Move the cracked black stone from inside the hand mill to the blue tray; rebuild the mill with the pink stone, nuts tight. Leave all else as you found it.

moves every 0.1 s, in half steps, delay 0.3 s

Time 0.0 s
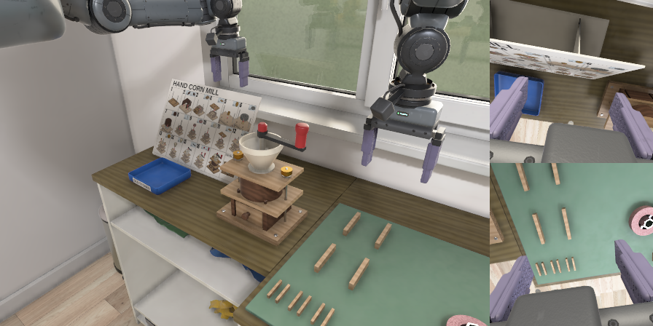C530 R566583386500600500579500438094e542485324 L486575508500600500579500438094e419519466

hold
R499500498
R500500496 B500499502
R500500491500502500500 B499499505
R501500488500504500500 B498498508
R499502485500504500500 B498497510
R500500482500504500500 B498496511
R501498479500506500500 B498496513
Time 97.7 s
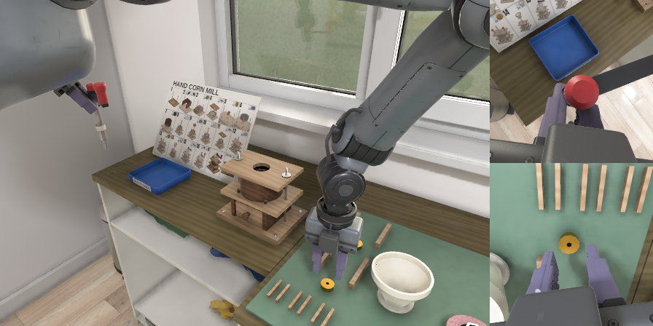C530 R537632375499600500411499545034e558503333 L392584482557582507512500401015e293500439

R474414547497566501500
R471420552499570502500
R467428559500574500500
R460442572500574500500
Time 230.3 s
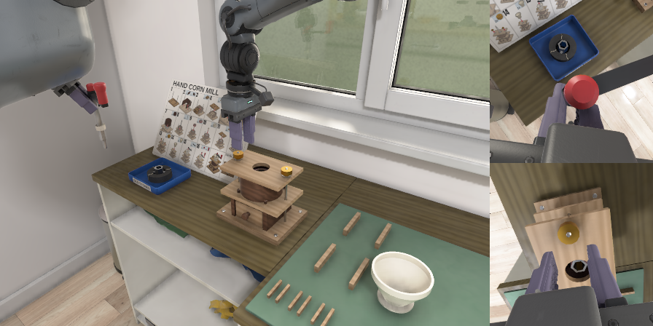C530 R496597446500600500556500583036e542499397 L392583482557582507512500401015e293500439

R527498481500398500500
R528498479500398500500
R528500479500400500500
R525500480500398500500
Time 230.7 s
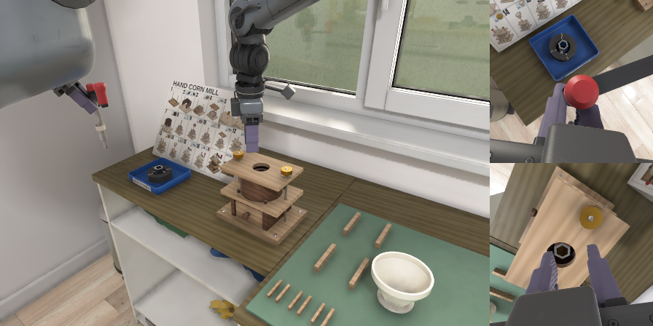C530 R502597441500600500483500599036e545495393 L392584482557582507512500401015e293501439

R526500478500398500500
R528500479500400500500
R528498479500398500500
R528500479500398500500e510484478
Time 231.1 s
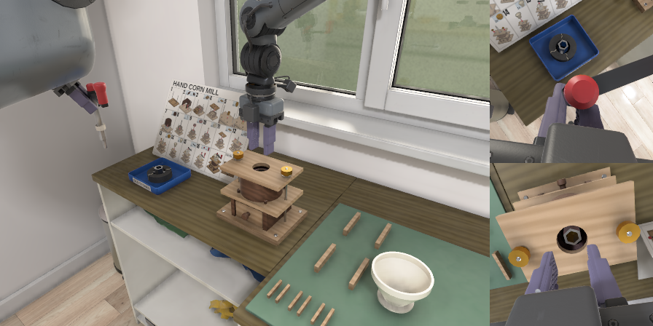C530 R508597437500600500419500559036e548492388 L392583482557582507512500401015e293501439

R527500481502398501500e513484473
R527500481502398501500e511496472
R524500481500400500500e512512470
R521502482500400500500
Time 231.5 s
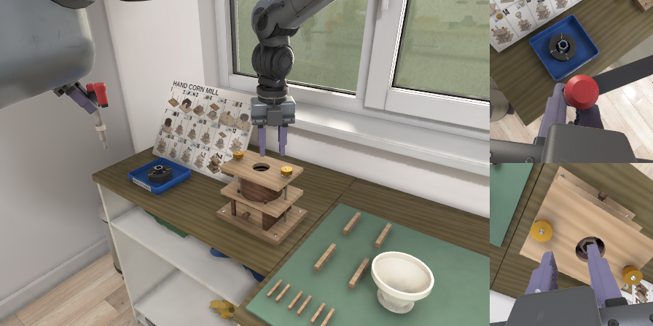C530 R514597432500600500401500486036e551489383 L392584482557582507512500401015e293501439

R519504486500400500500
R516512488500400500500e507510483 Le499500497
R512522491500400500500e505516491
R508530493500404500500
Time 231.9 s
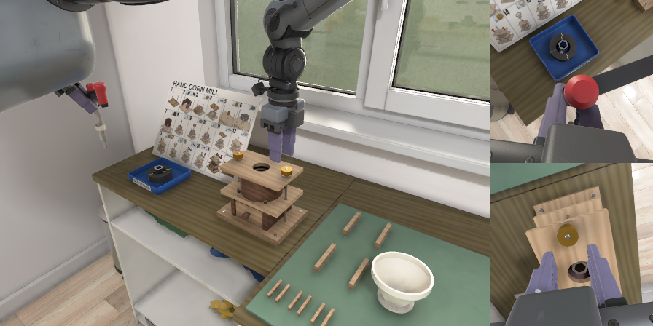C530 R519597428500600500438500421036e554490376 L392583482557582507512500401015e293501439

R504526497500416500500
R502520501502436501500
R500522500500464500500
R500522500500488500464
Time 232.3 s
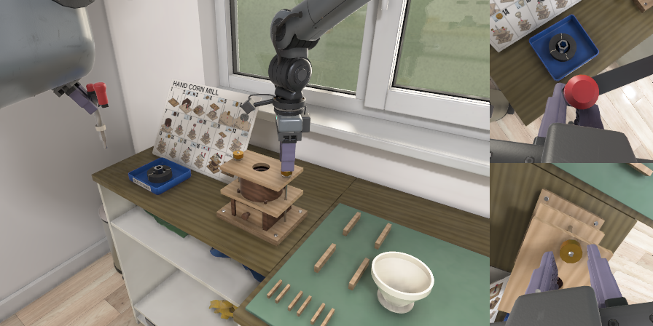C530 R521602426500600499506499400036e555492374 L392584482557582507512500401015e293502439

R499512502
R500504500501500498500
R499500502
hold
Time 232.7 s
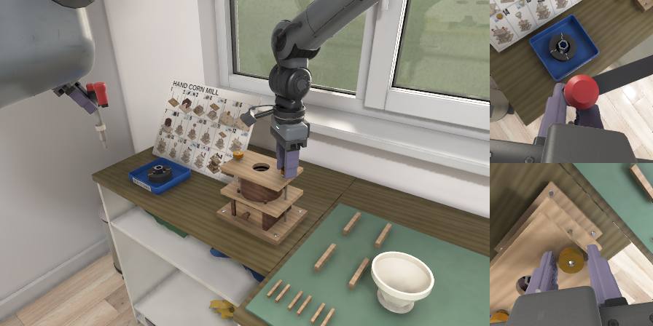C530 R521607426500600499529500404036e554494376 L392584482557582507512500401015e293502439

hold
hold
hold
R500498500499530502500
R500498500499562502500
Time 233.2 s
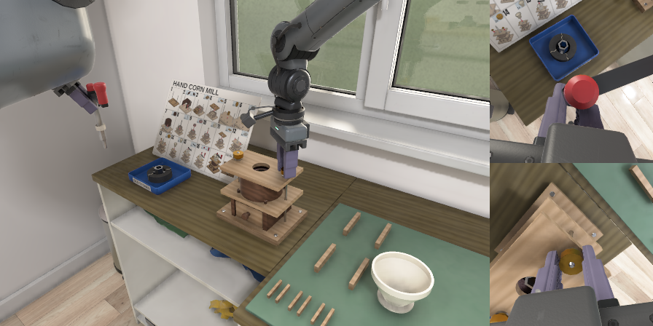C530 R521607426500600500529500404026e554494376 L392584482557582507512500401015e293502439

R500498500500584500500
R500498500500596500500e502508492
R500498500500602500500
R500498500500604500500
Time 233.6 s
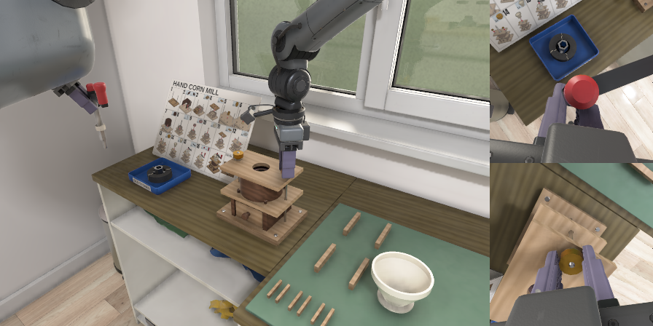C530 R521607426500600500499500400026e554495376 L392584482557582507512500401015e293502439

R500498500500604500500e502506497
R500498500500604500500 Le501496503
R500498500500604500500
R500498500500604500500
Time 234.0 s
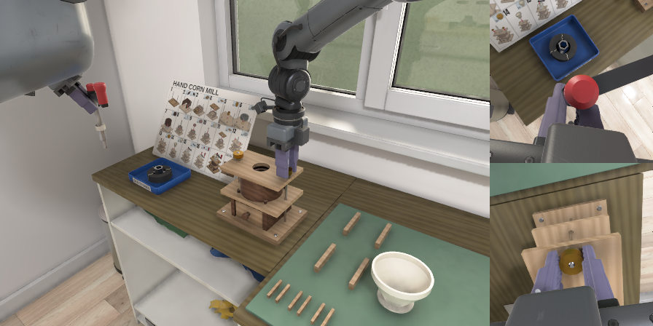C530 R521607426500600500430500429026e554497374 L392584482557582507512500401015e293501439

R500498500500606500500
R500498500500606500500
R500498500500604500500
R500498500500604500500
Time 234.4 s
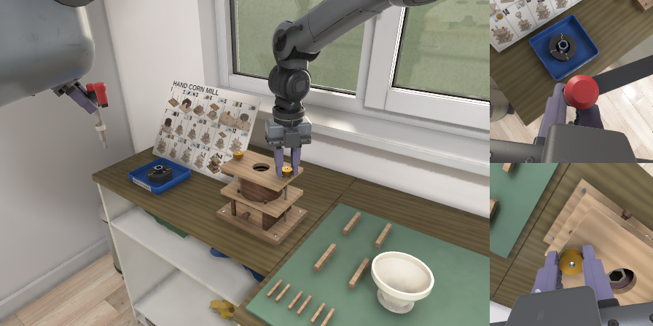C530 R521607426500600500400500499026e555499373 L392584482557582507512500401015e293500439

R500498500500604500500
R500498500500606500500e501508494
R500498500500606500500
R500498500500604500500
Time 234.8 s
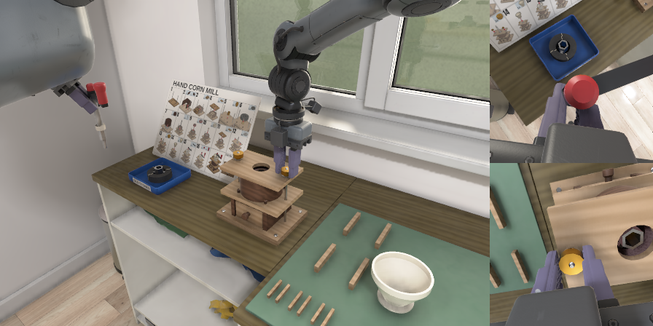C530 R521607426500600500428500570026e555502371 L392584482557582507512500401015e293500439

R500498500500606500500e501506494
R500498500500606500500
R500498500500606500500
R500498500500606500500e500502500
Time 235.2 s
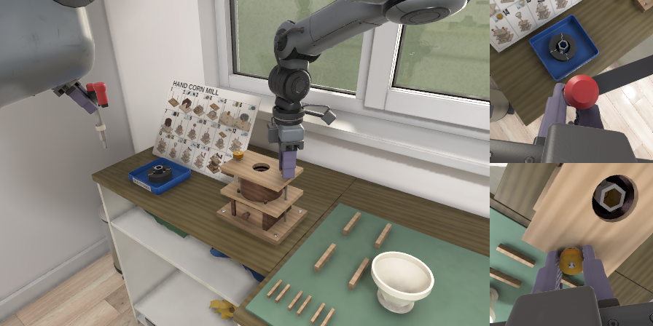C530 R521607426500600500498500600027e555504370 L392583482557582507512500401015e293500439

R499498502500606500500
R499498502500606500500
R500500500500606500500
R500500500502606501500
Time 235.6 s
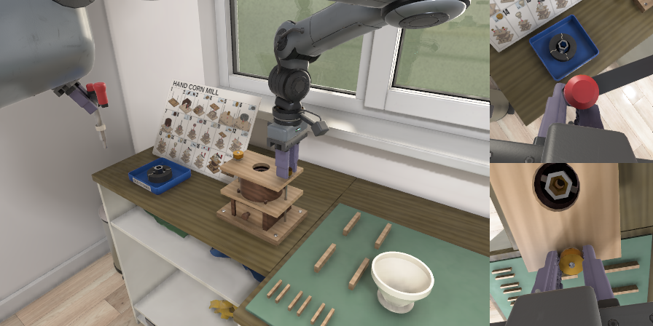C530 R521607426500600500570500572027e555505370 L392584482557582507512500401015e293500439

R500500500500608500500e500504496
R500500500500606500500
R500500500500592500500
R500500500500574500500
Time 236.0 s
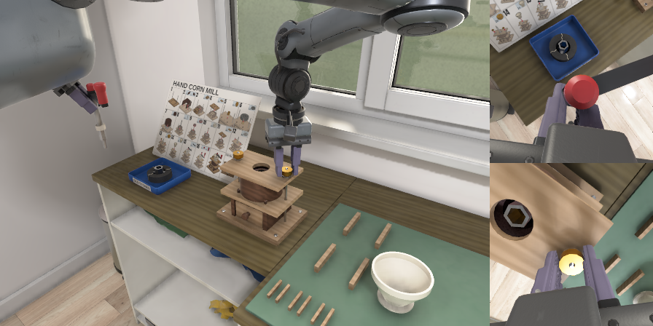C530 R521607426500600500600500502027e555508369 L392583482557582507512500401015e293500439

R500500500500546500500
hold
hold
R500500500500520500500
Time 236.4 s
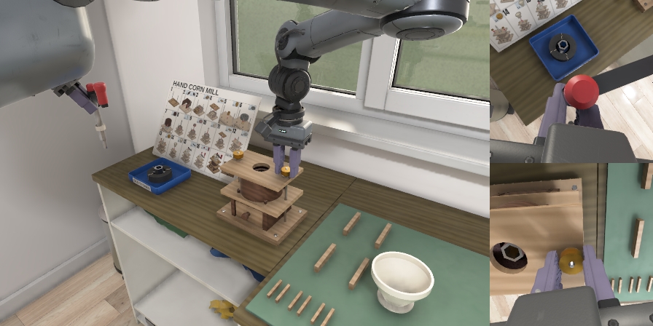C530 R521607426500600500583500445027e555509368 L392584482557582507512500401015e293500439

R500500500500536500500
R500500500500542500500
R499500502500540500500
R501500503500524500500
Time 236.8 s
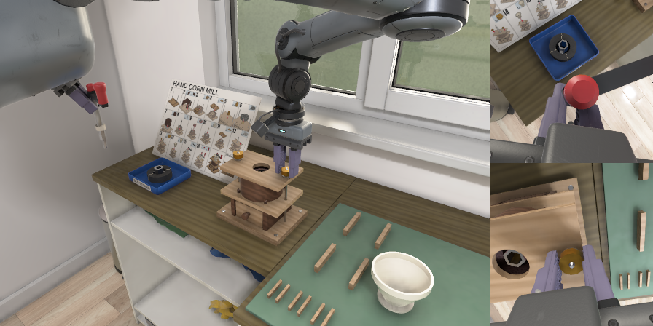C530 R521607426500600500576500436027e555509368 L392584482557582507512500401015e293500439

hold
R500500500
R500500500500502500500
hold
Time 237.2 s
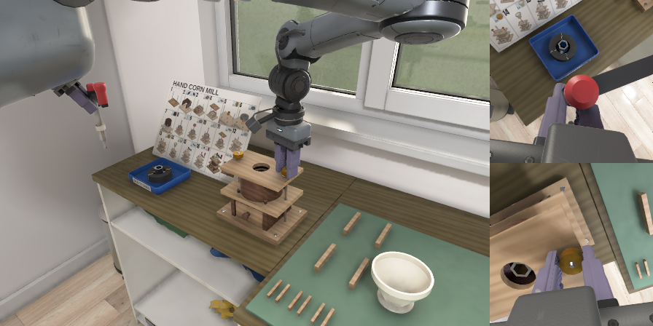C530 R521607426500600500561500421026e555510368 L392584482557582507512500401015e293500439

R500500500500502500510
R500500500500502500509
hold
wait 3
R499500502500496500500
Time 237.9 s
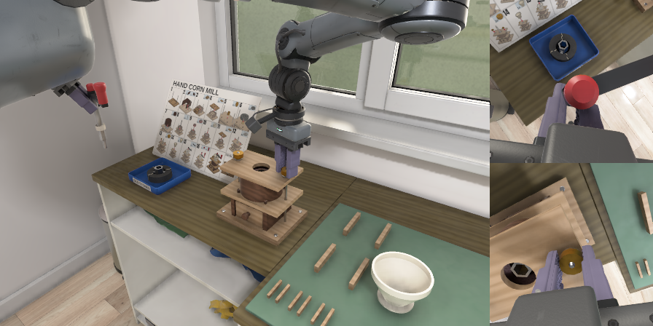C530 R521607426500600500560500420029e555510367 L392584482557582507512500401015e293500439

R499500502500472500500e502494501
R500498500500446500500
R500498500500426500500
R500500500500412500500e502488505
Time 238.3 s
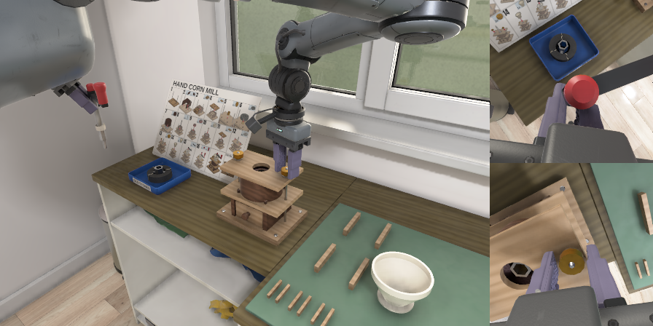C530 R521607426500600500563500423035e555510368 L392584482557582507512500401015e293500439

R499500502500406500500
R501500503500404500500
R500500500500404500500
R500500500500408500500
